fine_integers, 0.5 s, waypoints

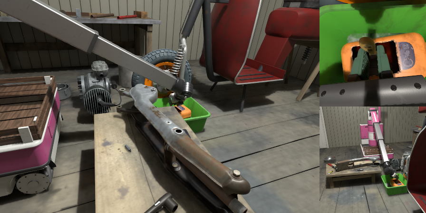R 1072 87 138, -9 68 -73, 99 15 2, 18. Camera 615 -859 666, 32 82 -47, 94 -34 4
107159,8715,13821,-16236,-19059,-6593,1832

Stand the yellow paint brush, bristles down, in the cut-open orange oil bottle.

106920,10313,12307,-16240,-19072,-6587,0
